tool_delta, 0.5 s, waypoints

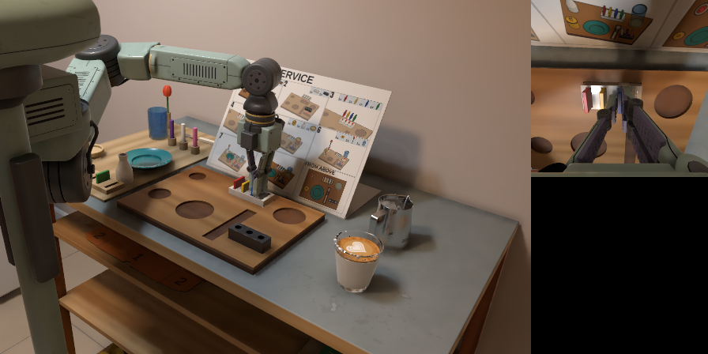R 8 492 993, 0 100 0, 82 0 -58, 6. Base. Camera 546, 2 43 90, 100 -6 0

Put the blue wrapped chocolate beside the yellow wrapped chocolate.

R500499500500500500507
